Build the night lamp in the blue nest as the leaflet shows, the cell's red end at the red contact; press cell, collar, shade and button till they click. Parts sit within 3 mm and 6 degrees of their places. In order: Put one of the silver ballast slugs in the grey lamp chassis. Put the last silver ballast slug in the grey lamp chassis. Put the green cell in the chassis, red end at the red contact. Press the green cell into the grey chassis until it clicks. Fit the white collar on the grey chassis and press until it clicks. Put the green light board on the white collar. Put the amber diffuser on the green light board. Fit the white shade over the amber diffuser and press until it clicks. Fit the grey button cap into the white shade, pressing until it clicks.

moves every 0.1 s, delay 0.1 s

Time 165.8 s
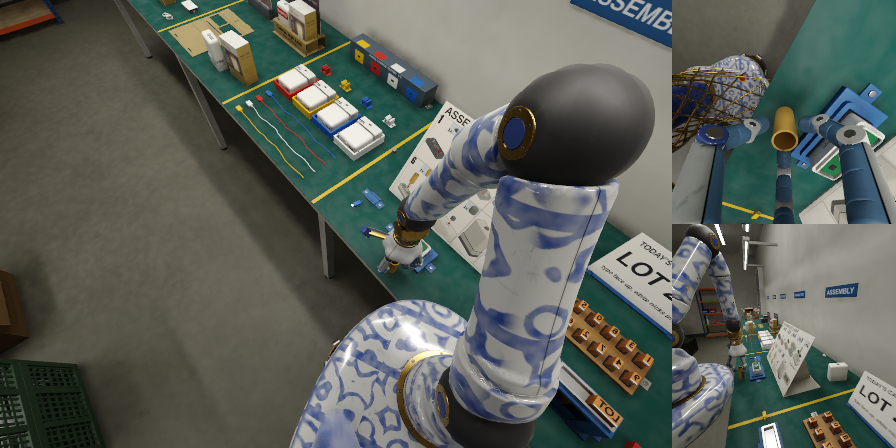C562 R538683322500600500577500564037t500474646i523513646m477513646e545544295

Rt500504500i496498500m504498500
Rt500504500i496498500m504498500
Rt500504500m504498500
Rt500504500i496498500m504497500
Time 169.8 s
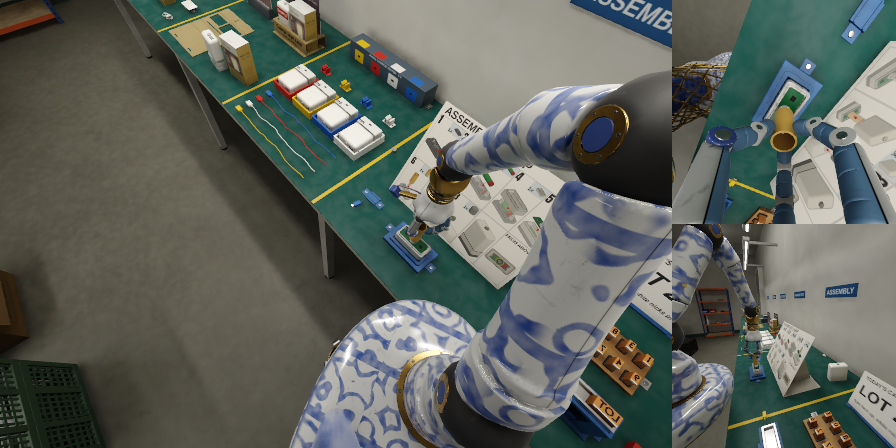C562 R553667338498600499577502564024t500480646i517510646m483510646e557541289

hold
hold
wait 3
R500501500
R500503500
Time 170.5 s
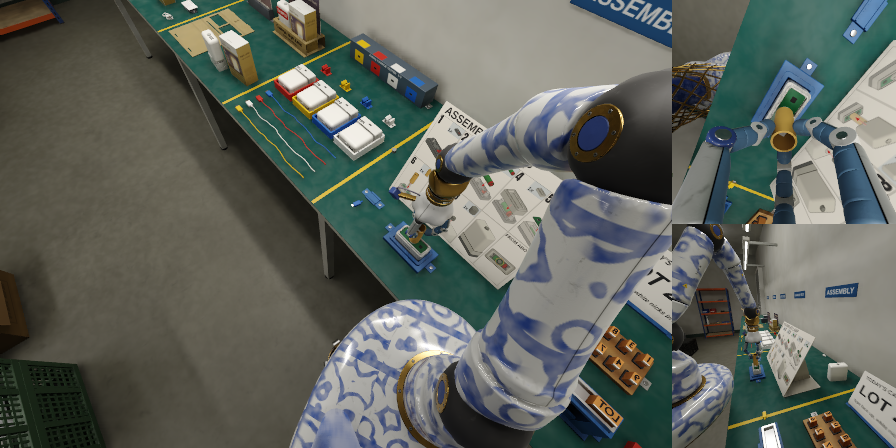C562 R553668338498600499577502564024t500480646i517510646m483510646e557541290

R500504500
R500504500
R500504500
R500504500
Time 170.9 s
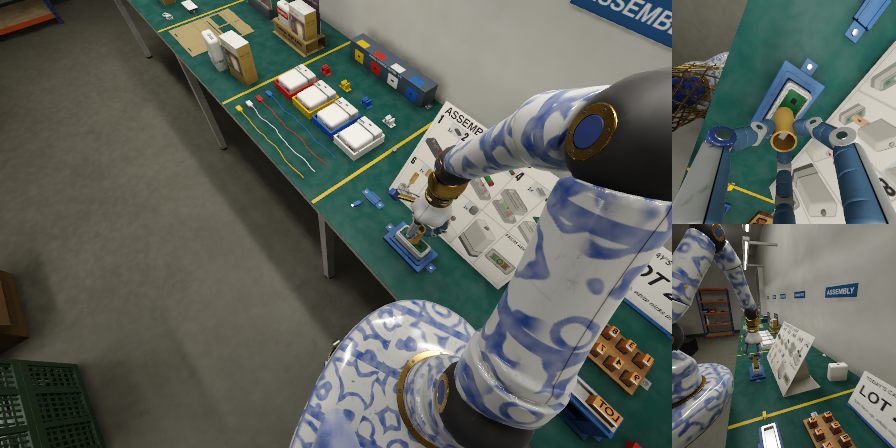C562 R553670338498600499577502564024t500480646i517510646m483510646e557542291

R500503500
R500502500
hold
hold
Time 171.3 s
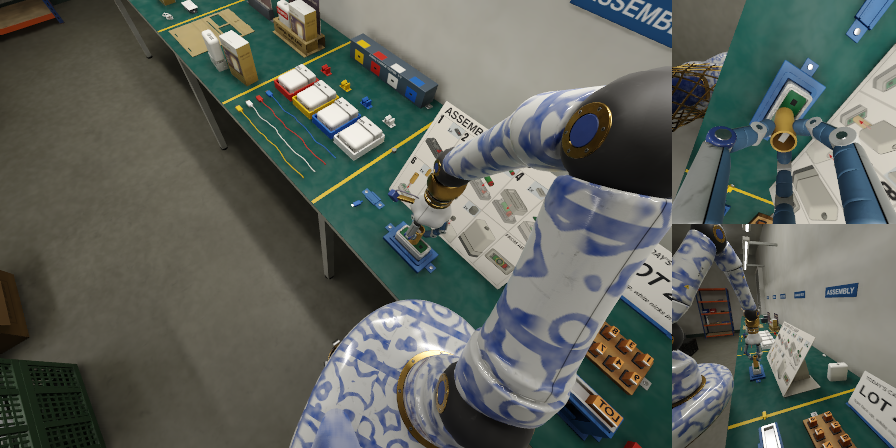C562 R553671338498600499577502564023t500480646i517510646m483510646e557542292

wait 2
Rt500504498i495497498m505497498
Rt500499500i499500500m501500500
Ri501500500m499501500
Rt500499500i502501500m498501500
Rt500498500i502501500m498501500
Rt500497500i502502500m497501500
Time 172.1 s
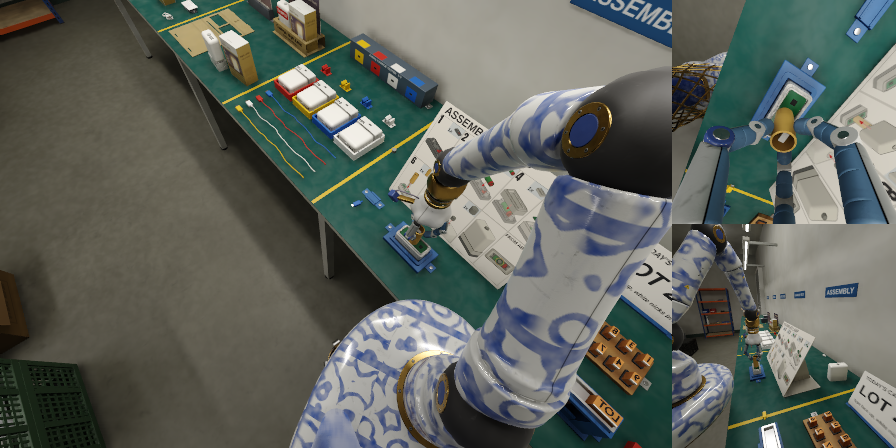C562 R553671338498600499577502564027t500478646i519511646m482511646e557542292

Rt500494500i505503500m495503500
Rm495503500
hold
hold
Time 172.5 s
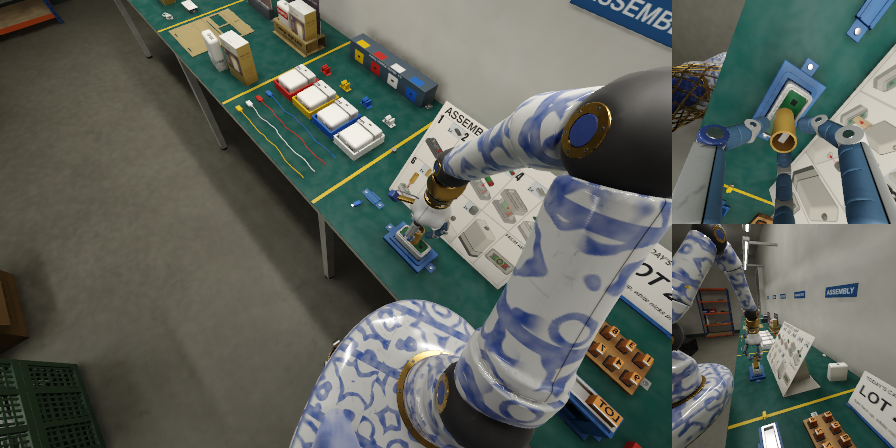C562 R553671338498600499577502564038t500472646i523513646m477513646e557542292

hold
hold
R500489500t500494500i506503500m494503500
R503478501500501500500t500489500i510506500m490506500
R515466504502505498500t500484500i514508500m486508500
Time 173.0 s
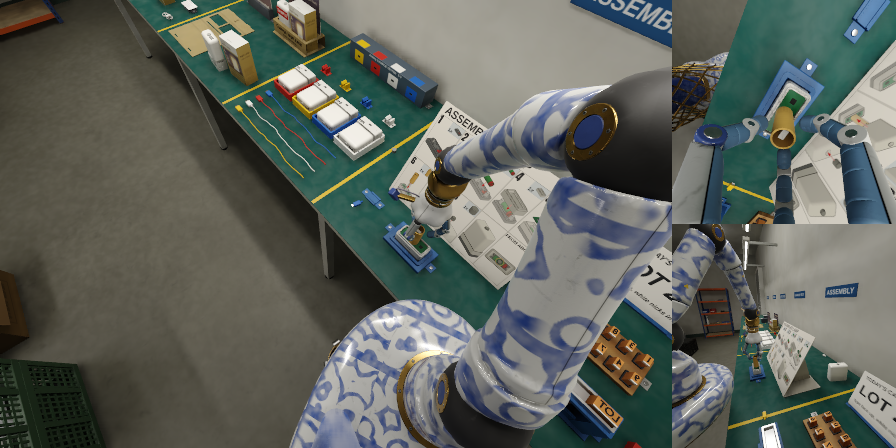C562 R553668338498600499577502564045t500469646i526515646m474515646e557542290

R527459508504510496500t500487500i512507500m488507500
R536456510507513495500
R540457511510515494500
R543458512514516492500
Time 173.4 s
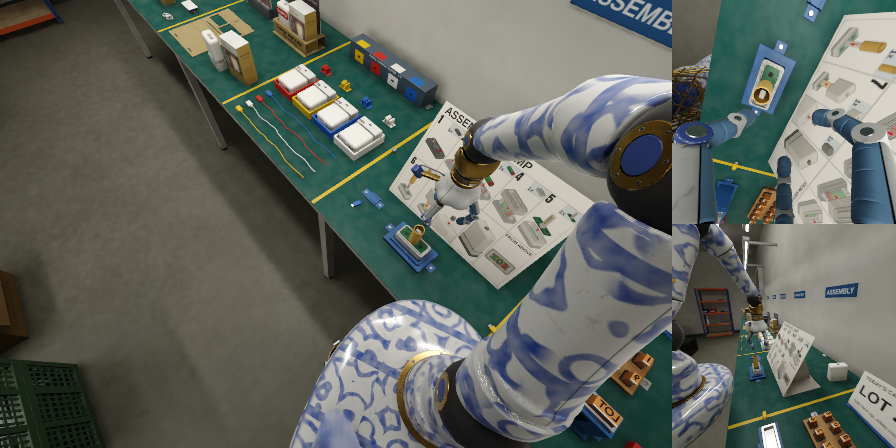C562 R565651342504600507585493552074t500455646i539522646m461523647e556535279

R544459512516517492500
R546460512518518492500
R547462512520518493500
R547464513521518494500
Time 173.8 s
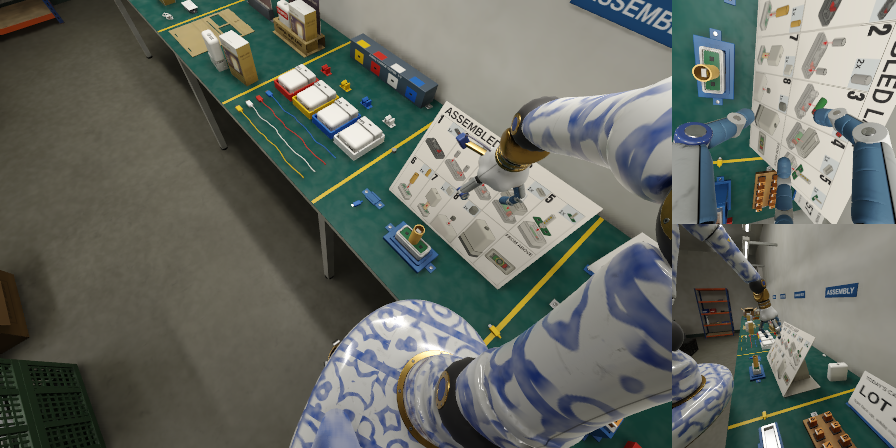C562 R585633348519594528594474524076t500454646i540523646m460523646e554531266

R548466513521519496500
R551470514521520498500
R553475514520520501500
R556484515516521505500
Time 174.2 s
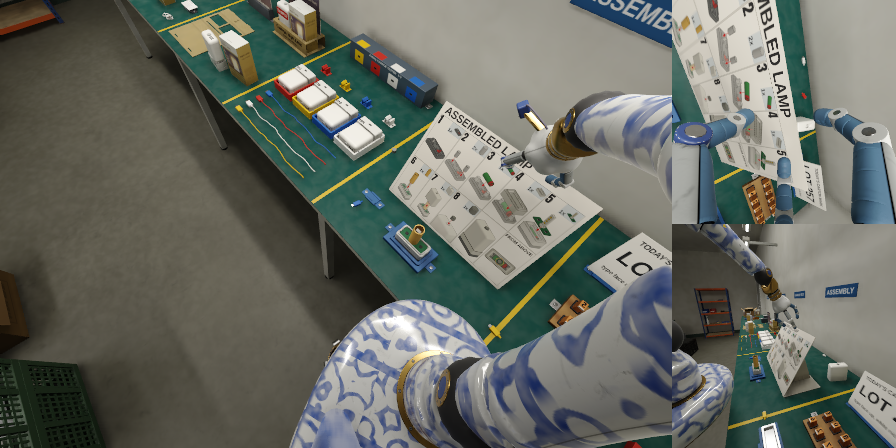C562 R606619354533582548594469488076t500454646i540523646m460523646e554529260

R559493515513523509500
R559508514507524513500
R557520512501525516500
R552533510496524517500e539527544
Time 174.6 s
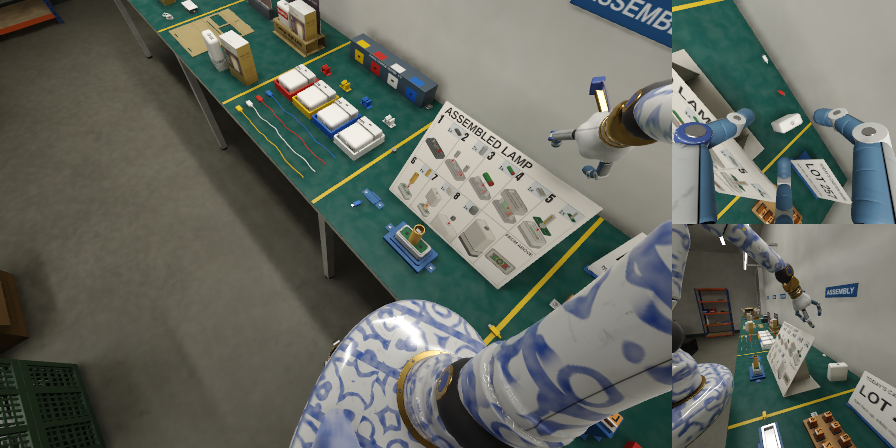C562 R631618360537580547588488453076t500454646i540523646m460523646e562533269

R547542508493523517500
R542548504491522515500
R537551503491521513500
R533553501492520511500
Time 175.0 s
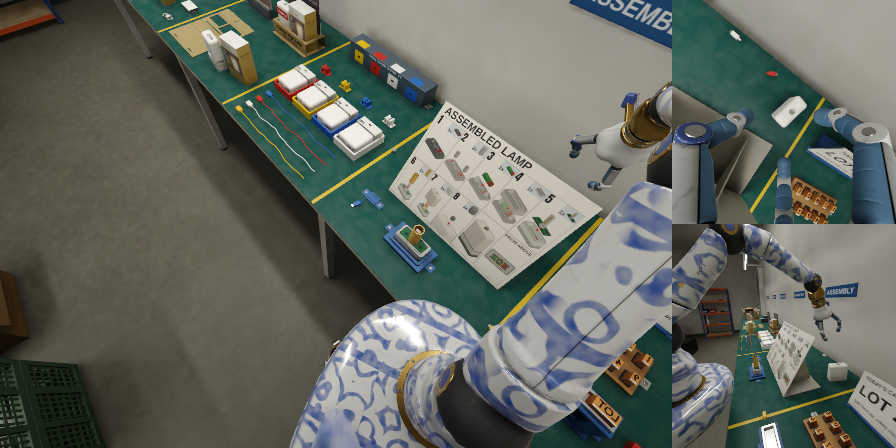C562 R650636362528592526569500427076t500454646i540523646m460523646e578547288

R530553499493518508500
R524548499495515505500
R519541499498512503500
R512529499500508501500
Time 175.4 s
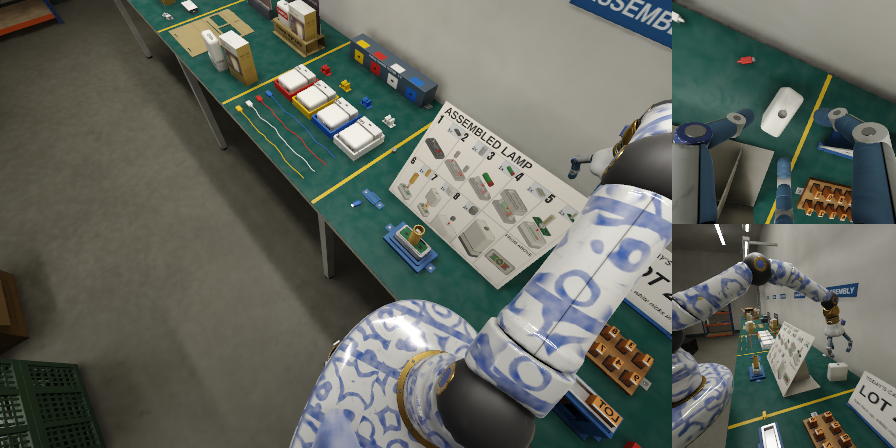C562 R661655362522597512550499413076t500454646i540523646m460523646e591568302

R506519499
R502509500
R500503500500500500500
R500500500
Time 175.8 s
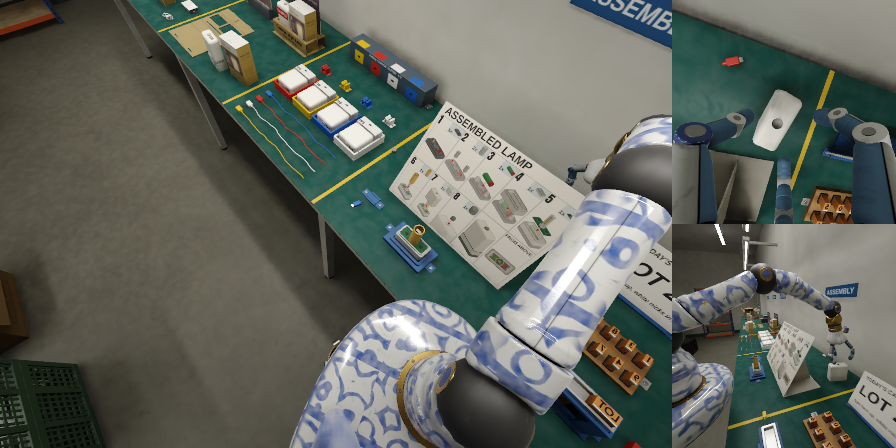C562 R664664362522597510544500410076t500454646i540523646m460523646e594575305

hold
hold
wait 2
R500507498
R499516496501501500500
